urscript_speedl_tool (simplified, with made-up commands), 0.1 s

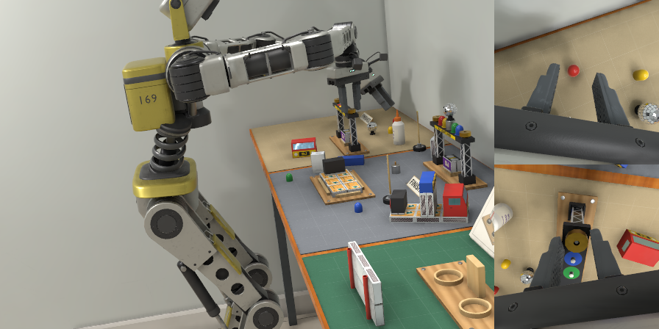R 243 404 1779, 0 100 0, -91 0 -42, 32. L 402 475 2051, 51 82 -27, -47 0 -88, 40. Base. Camera 542, -4 29 96, 99 14 0

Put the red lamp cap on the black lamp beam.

right: speedl(in_tool([0.000, 0.001, -0.008, 0.00, 0.00, -1.57]), a=5)
right: rq_move(181)
left: speedl(in_tool([-0.029, -0.006, 0.092, 0.00, 0.00, 0.00]), a=5)
left: rq_move(163)
set_base([0.000, 0.000, 0.00])
